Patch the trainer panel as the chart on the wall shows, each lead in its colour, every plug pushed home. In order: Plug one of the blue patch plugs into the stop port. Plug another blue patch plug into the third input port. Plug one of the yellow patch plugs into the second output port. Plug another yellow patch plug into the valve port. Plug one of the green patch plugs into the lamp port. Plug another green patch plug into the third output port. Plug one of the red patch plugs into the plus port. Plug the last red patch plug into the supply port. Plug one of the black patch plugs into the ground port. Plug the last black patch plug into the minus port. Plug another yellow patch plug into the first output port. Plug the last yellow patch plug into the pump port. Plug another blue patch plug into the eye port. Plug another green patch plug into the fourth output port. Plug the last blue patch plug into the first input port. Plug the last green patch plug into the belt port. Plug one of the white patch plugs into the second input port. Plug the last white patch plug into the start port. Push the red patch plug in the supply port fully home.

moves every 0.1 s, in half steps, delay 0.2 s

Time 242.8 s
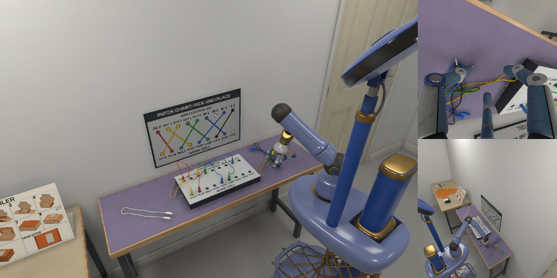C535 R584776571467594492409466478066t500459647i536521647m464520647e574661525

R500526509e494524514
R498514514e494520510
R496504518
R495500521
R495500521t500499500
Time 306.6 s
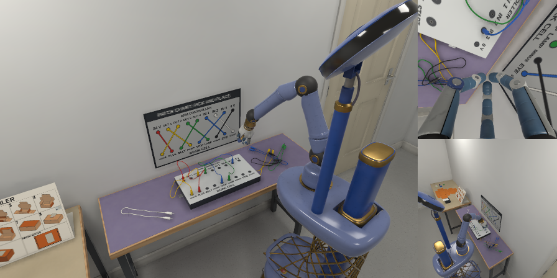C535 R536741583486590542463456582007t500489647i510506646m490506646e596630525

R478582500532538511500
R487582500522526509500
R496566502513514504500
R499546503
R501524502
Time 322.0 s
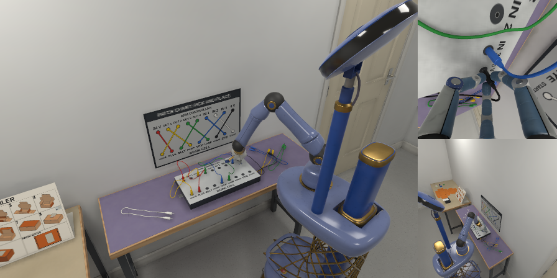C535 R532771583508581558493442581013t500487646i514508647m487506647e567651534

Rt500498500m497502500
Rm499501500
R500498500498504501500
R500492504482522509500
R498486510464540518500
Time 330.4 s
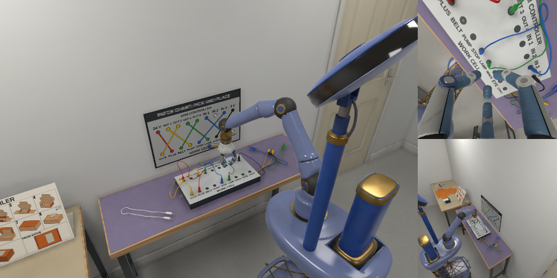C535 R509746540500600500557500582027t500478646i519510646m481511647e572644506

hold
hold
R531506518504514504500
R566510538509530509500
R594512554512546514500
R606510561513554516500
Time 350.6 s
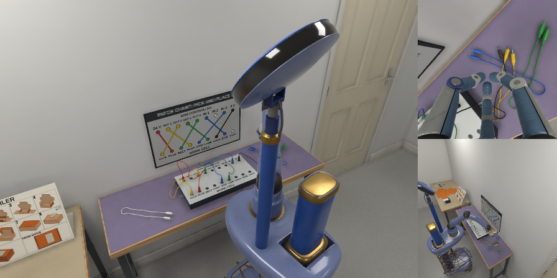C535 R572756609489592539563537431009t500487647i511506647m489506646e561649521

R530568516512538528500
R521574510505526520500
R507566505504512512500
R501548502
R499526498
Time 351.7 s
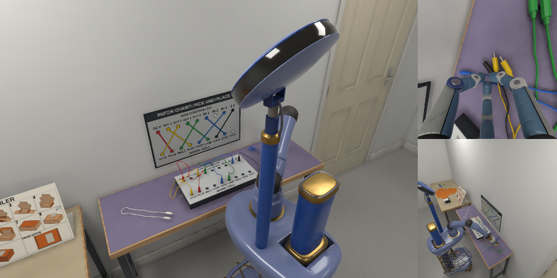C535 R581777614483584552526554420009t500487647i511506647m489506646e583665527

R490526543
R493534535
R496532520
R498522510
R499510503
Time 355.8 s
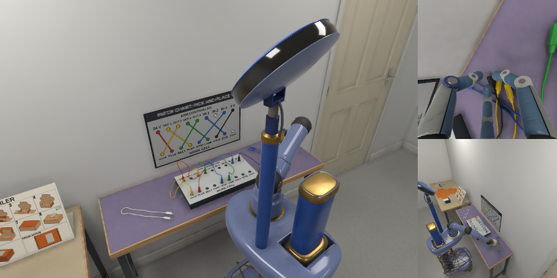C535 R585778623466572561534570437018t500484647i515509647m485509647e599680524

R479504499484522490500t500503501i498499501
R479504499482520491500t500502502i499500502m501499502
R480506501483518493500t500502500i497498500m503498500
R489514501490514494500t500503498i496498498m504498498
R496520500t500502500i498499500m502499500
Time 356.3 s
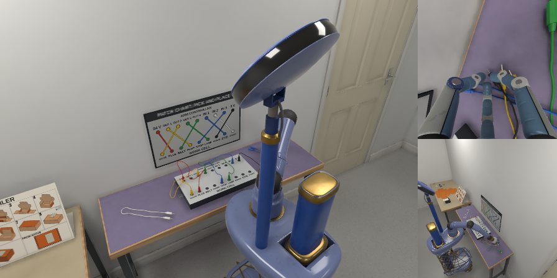C535 R580780623481582554525557422010t500488647i512507647m489507647e583672530

R500522500t500502499i498499499m502499499
R500518500t500504498i495497497m505497497
R499514498t500499500i501501500m499500500
R499512498i499501501m500502501
Ri499503502
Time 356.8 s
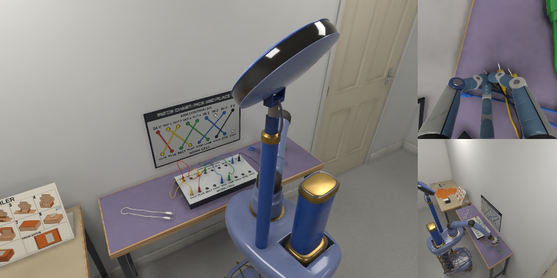C535 R579784623486584553522555419003t500492645i510503645m491503645e577674533

Ri498503502
Ri498504502m502503501
Ri498505501
Ri498506501m503503500
Rm504503500
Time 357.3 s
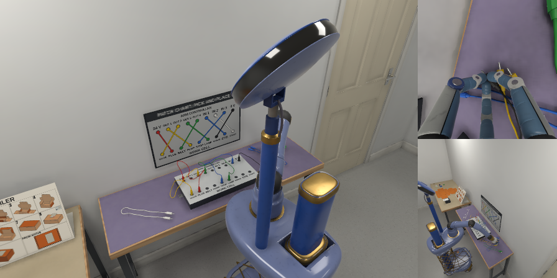C535 R579785623486584553523555419005t500490646i510502647m489504647e577674534

Ri497506500
Ri497507500m504503499
Rm504503499
Ri497507500m505503499
R500506500m505502499
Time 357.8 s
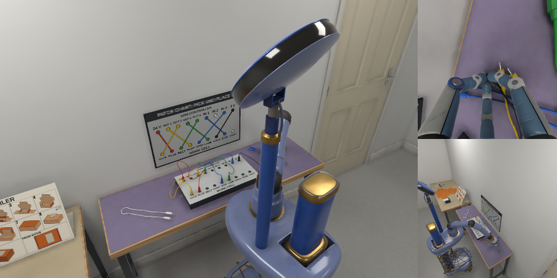C535 R579785623486584553523555419005t500490646i510503647m490505648e577674534

Ri496508500
Rm505502498
hold
Rm506502498
Ri495508499
hold
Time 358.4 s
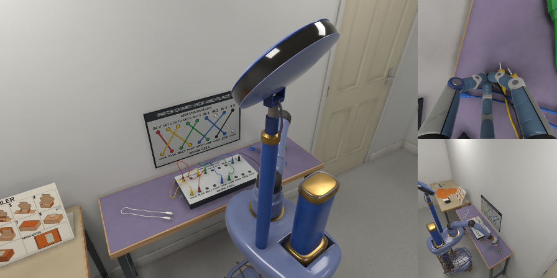C535 R579784623486584553523555419006t500490646i510504647m490505647e577674534

hold
Ri495508499
hold
Ri494509499m507501497
hold
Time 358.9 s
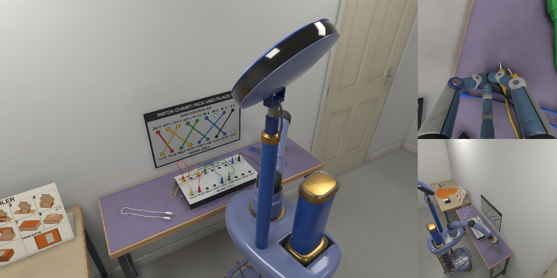C535 R579784623486584553523555419006t500490646i510504647m490506647e577674534

hold
Ri493509499
hold
hold
Ri493509499m508500497
Ri492509499
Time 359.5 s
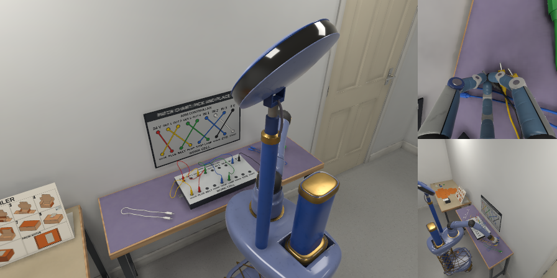C535 R579784623486584553523555419006t500490646i510505647m490506647e577674534

R501506506498494501500
R500504518498488501500m509500497
R499506525499486503500
R500508527501486502500
R499508530500486500500i494504498m511499496
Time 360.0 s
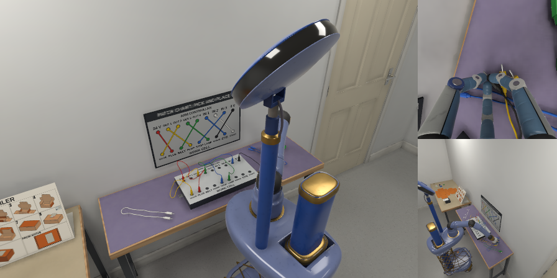C535 R579784624484584552526554420007t500490646i508509647m489506647e576676535

R497508530500486500500m512499495
R499508530501484502500i496500498m513499495
R499508530501484502500i498496500m513500495
R499506530502486499500i498492499
R496506529502486499500i500490500m508505498
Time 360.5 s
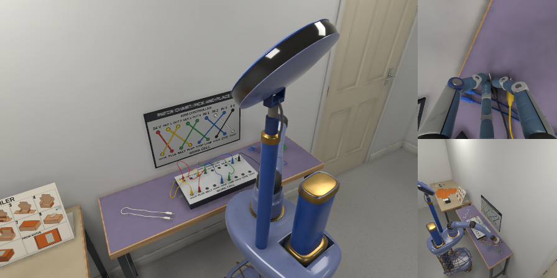C535 R579784631477584549536554424009t500490646i504518646m491502646e575683538

R496506520501490502500i500490499m507506498
Rt500501500i502493500m500504500
Ri503494500m496503502
Rm494503503
hold
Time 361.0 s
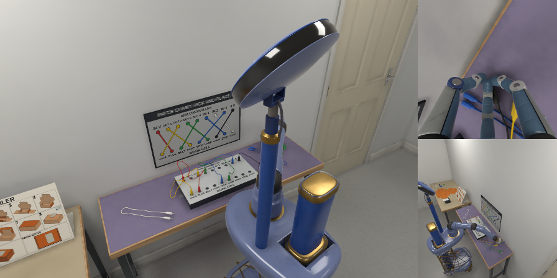C535 R578785636472584546543554427002t500489646i505512646m497503644e575691540

Ri500497500m495503503
Ri500498500m495503503
Rm495504503
Rm495504503
Rm494505503
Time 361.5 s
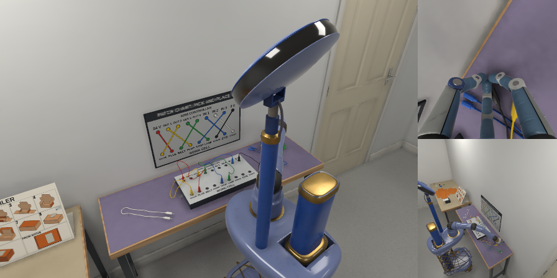C535 R579785636472584547542554428003t500489647i509506647m494503645e576691540

hold
Rm494506503
hold
Rm495507503
R499504498
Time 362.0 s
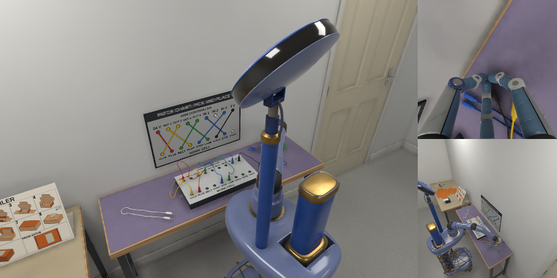C535 R579784636472584547542555428004t500489647i509505647m492503646e576691540

Rm495508502
hold
Rm495509503
hold
Rm496509504
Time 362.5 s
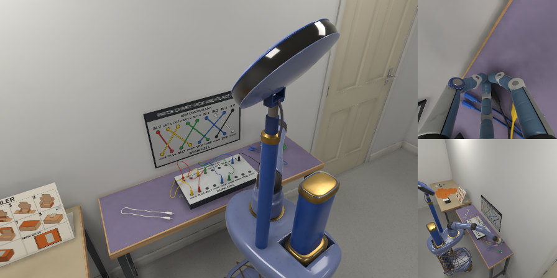C535 R579784636472584547542555428004t500490646i509505647m491503645e576691540

Rt500499500i501500500m495510504
R499500498t500494500i506503499m490513503
R499492498t500489500i510505499m484517502
R499488489499504498500i509505500m483517502
R496486475496510497500m486513501
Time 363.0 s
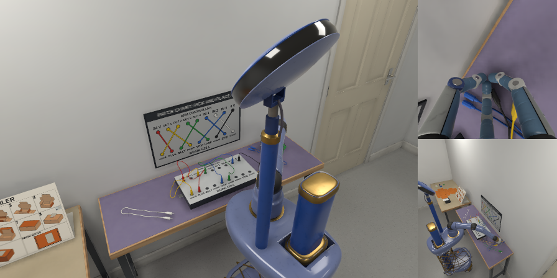C535 R579784636472584547542555428007t500488646i510506647m490505646e576691539

R495488462496516497500m489510501
R493486459496518497500m499500500
R495486458495518498500m506492499
R494486461495516498500m508490499
R496490470495512498500m507493499
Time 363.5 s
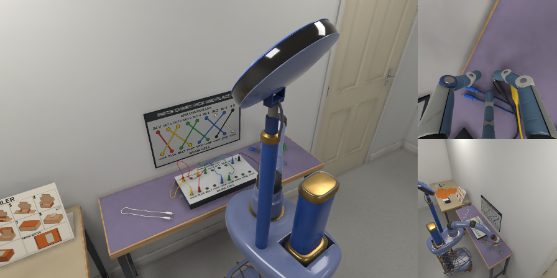C535 R578781629478585548536553423035t500479646i518511647m473521648e574679537

R497494486497506499500
hold
hold
hold
hold
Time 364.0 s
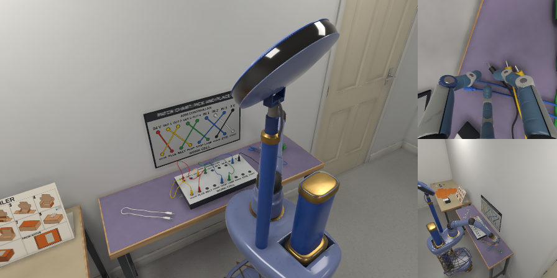C535 R577779623483586547529550419027t500479646i518511647m481511647e571671534

R501500502
R503506510494496496500
R503512519488490495500
R500520522484488495500
R502522517486488494500
R502524508491492496500
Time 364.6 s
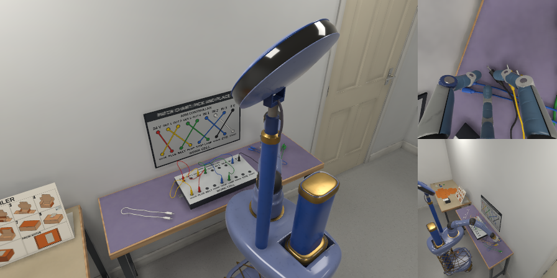C535 R577781626483589541534545417027t500479646i518511647m482511646e568675537

R499524503
hold
R500506500
hold
hold
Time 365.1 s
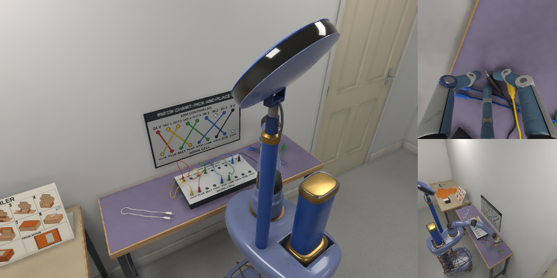C535 R578785627483592535539539417026t500479646i518510646m482510646e566684540

Rt500505500i496499500m504498500
Rm508496500
Rt500505500i496499500
Rt500505500i496499500m504499500
Rt500505500m503499500
Rt500501500i499500500
Rt500502498i495498498m506497497
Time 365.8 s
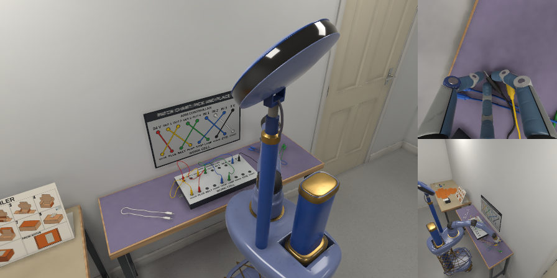C535 R578786627484592535539539416015t500485646i515508646m488507646e566684540

Rt500503498i493497497m507496496
Rt500505498i492497497m508496496
hold
hold
Rt500502499
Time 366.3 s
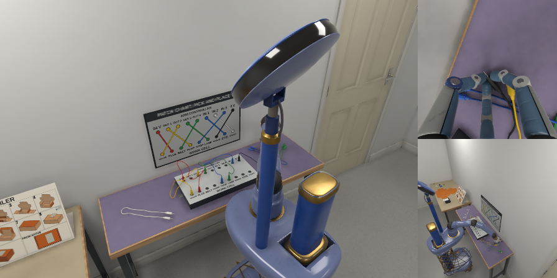C535 R578786627484592535539539416009t500489645i514506646m490504645e566684540

R500502500
Rm506499498
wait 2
R498502505500498500500
R499502516500496500500m506500497
R499502525500494500500i493497497
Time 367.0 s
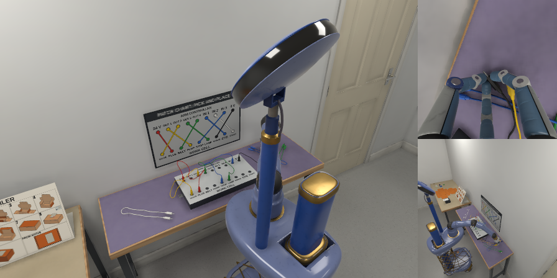C535 R578786627483592535539539417008t500490645i514506646m491503645e566684540

R498502528500492500500i493496497m507500497
R498500528500490500500
R498500528500490500500
R500498527500492500500
R500498527503492501500i492497496
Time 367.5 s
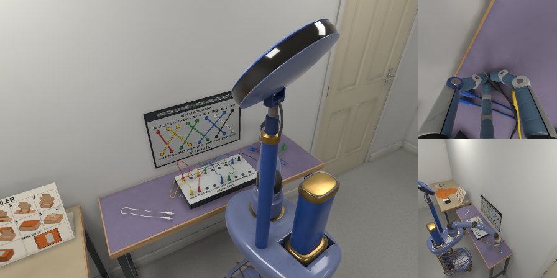C535 R577786633481592533545538419008t500490645i514506646m491504645e566692542

R499500521503494501500
hold
hold
hold
R500498500500500500500t500501500i496498499m504500499
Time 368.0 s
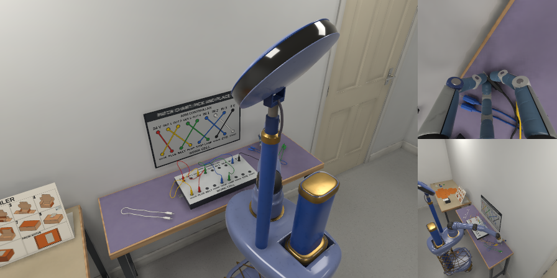C535 R577786638479592533548539422007t500490645i514506646m491504645e568703543

R500500500t500501500i499500500m501500500
Rt500499500i501500500m499500500
Rt500498500i501501500m499501500
Rt500497500i502501500m498502500
Rt500497500i502502500m498502500
Rt500493501i505504500m493506500
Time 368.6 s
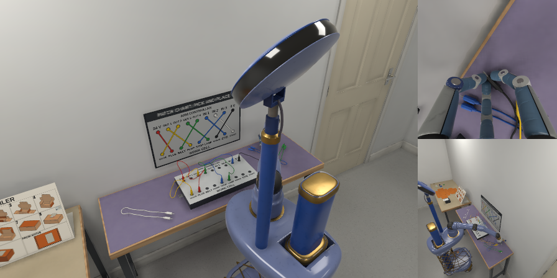C535 R577786638479592533548539422010t500489645i515506646m490504646e568703543

Rt500493501i506506500m493505501
Rt500494501i506506501
Ri506506501m497502501
Ri505505501m497502501
R500500500t500499500i505505501m497503501
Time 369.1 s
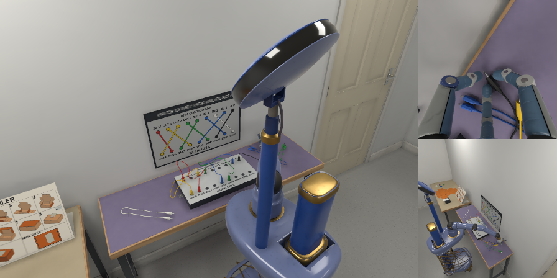C535 R577786638479592533548539422024t500481646i519510645m484509646e568703543

R500494500i504505502
R500484500
R506478495504500504500i501502502
R514480479513500509500i497497500m501500500
R523484466522500513500i494495500m501499500
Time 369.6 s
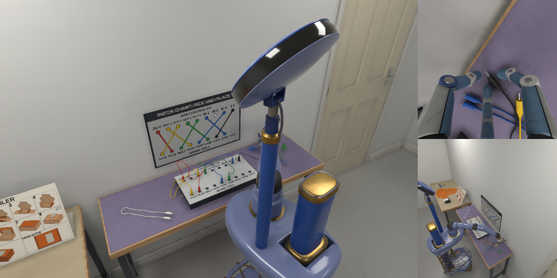C535 R577783638479592533548539422032t500479646i524515647m481511647e568701543

R523488462526500516500i495496499
R523488462526500516500
R524488463523500515500
R521488462524498517500
R522488464526498516500
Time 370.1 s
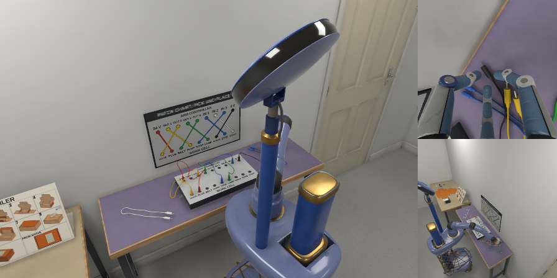C535 R582780630469580551542560432027t500479646i519511647m481511647e580683536

R519490470521500514500
R512494483511500508500
hold
hold
hold
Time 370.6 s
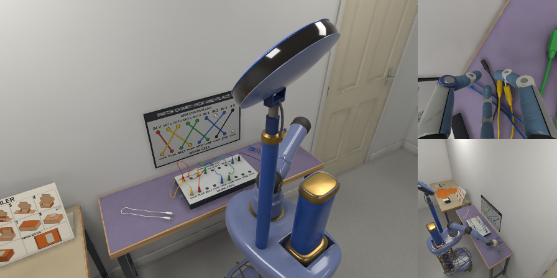C535 R586777624462567563535574443027t500479646i519511647m481511647e599680525

hold
R482506522500508500500
R468514543500516500500
R462524548500520500500
R471532539500520500500
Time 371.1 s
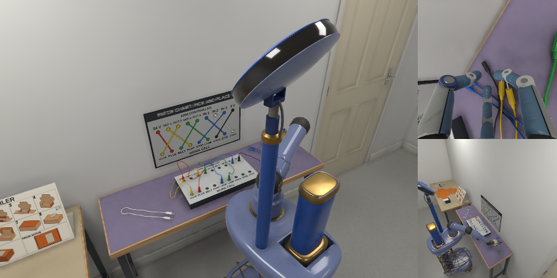C535 R584778626463567564533574442027t500479646i519511647m481511647e598681525

R481532525500514500500
R488530513
R496518506
hold
hold
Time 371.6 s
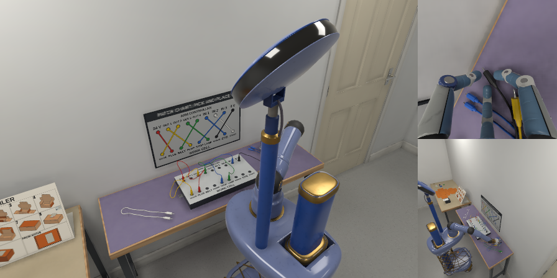C535 R579785634471567568526574438026t500479646i518510646m482509646e594688530

Rm500502500
hold
Ri501502501m500503500
Rm500503501
Ri501503502
Rm500504501
Rm500504501
Rt500502501i498501501m502501501
R500506500t500507500i496499500m504499500
R499508498t500505500i495498500
R497508499t500505500i495498500m505499500
R498508501t500504500i495499500m505500500
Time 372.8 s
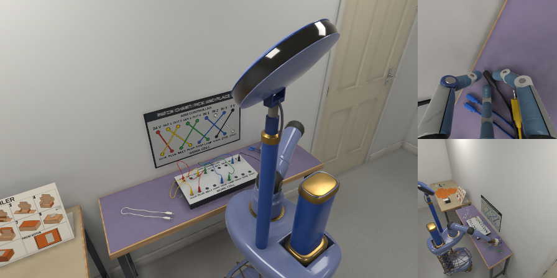C535 R579785634471567568526574438022t500481647i517509647m482509647e594689531

Rm505500500
Rt500501500i498501500m502502500
Rt500503498i494499497m505500498
R500504500t500504497i492498496m507499496
R500496500
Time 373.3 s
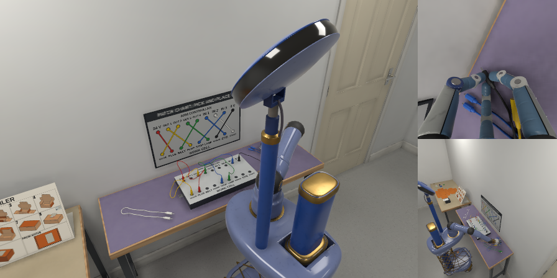C535 R579786634471567568526574438011t500488647i513505647m486505646e594690531

R500484500t500503499i492498497m508499497
R500470500
R500460500m508498497
R500446500i492498496
R500436500
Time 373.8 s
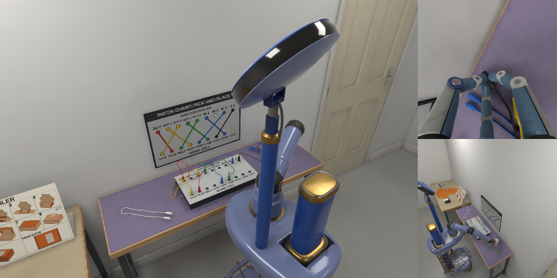C535 R579783634471567568526574438007t500491644i511504646m487505645e594687530

R500454500i491498496
hold
R498498501
hold
R500494500i491499496
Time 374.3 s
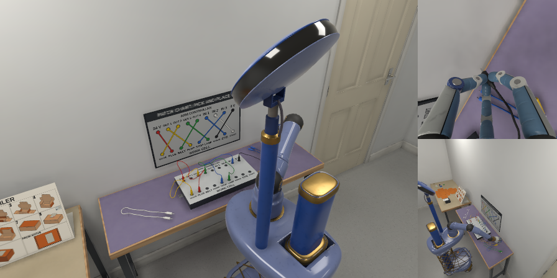C535 R579772634471567568526574438007t500491644i511504646m487505645e591678529

R500470500
R500442500
R500426500
R500424500
R500416500
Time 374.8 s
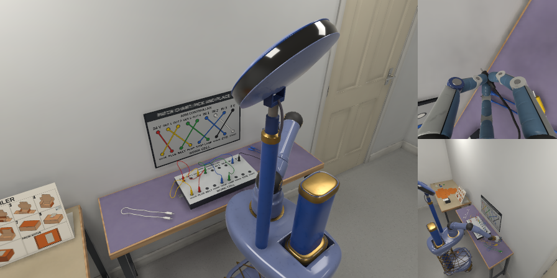C535 R579766634471567568526574438007t500491644i511504646m487505646e589673528

R500412500
R500440500
hold
hold
R500500500i490499496
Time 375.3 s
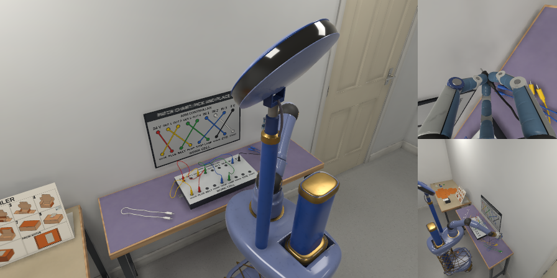C535 R579746634471567568526574438007t500491644i511504646m487505646e582661524

Rt500500501 B500501500
B500505500
B499512500
Rt500500499 B498520500
B498528500
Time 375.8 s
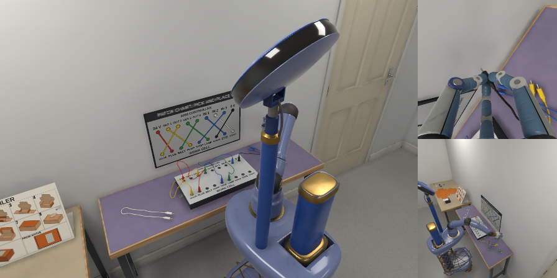C535 R578746634471567568526574438007t500491645i511504646m487505646e581661524

B497536500
B496543499
B495548499
B495552500
B495555500
